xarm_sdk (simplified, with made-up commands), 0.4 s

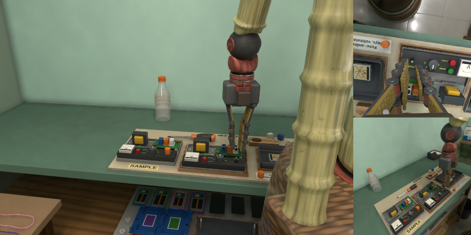R 461 60 979, -1 0 -100, 20 98 0, 12. Base. Camera -277 392 1375, 91 -19 -37, -21 -98 -1
arm.set_servo_cartesian([461.4, 60.0, 979.3, -179.9, -0.5, 168.4])
arm.set_gripper_position(80)
base.move(0.0, 0.0, 0.0)

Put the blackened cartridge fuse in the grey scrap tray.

arm.set_servo_cartesian([462.7, 60.2, 946.3, -180.0, -0.4, 168.5])
base.move(0.1, 0.0, 0.0)
